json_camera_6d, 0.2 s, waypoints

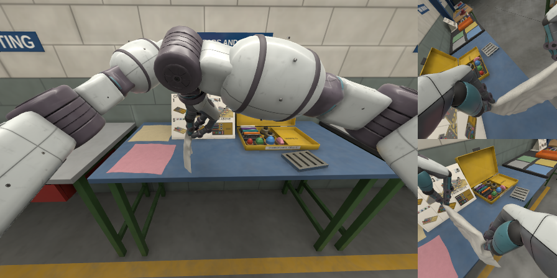R -56 -29 478, -44 58 68, 84 -1 55, 0, tips 18 53 153, 30 63 155, 5 62 153. L -69 -151 666, -16 87 47, -99 -11 -13, 0, tips 19 -53 153, 33 -59 154, 7 -63 155. Base. Camera 1301, 0 -88 -48
{"right": {"position": [-0.056, -0.029, 0.478], "rotation": [-0.328, -0.813, 0.481, 0.837, -0.014, 0.547], "gripper": 0.000, "thumb": [0.018, 0.053, 0.153], "index": [0.030, 0.063, 0.155], "middle": [0.005, 0.062, 0.153]}, "left": {"position": [-0.069, -0.151, 0.666], "rotation": [0.064, 0.488, -0.870, -0.985, -0.109, -0.133], "gripper": 0.000, "thumb": [0.019, -0.053, 0.153], "index": [0.033, -0.059, 0.154], "middle": [0.007, -0.063, 0.155]}, "base": [0.000, 0.000, 0.000]}

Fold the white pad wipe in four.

{"right": {"position": [-0.043, -0.016, 0.483], "rotation": [-0.329, -0.795, 0.510, 0.842, -0.002, 0.540], "gripper": 0.000, "thumb": [0.024, 0.080, 0.141], "index": [0.029, 0.042, 0.146], "middle": [0.007, 0.055, 0.150]}, "left": {"position": [-0.055, -0.134, 0.675], "rotation": [0.032, 0.484, -0.874, -0.985, -0.135, -0.110], "gripper": 0.000, "thumb": [0.025, -0.079, 0.142], "index": [0.028, -0.043, 0.147], "middle": [0.007, -0.052, 0.150]}, "base": [0.000, 0.000, 0.000]}
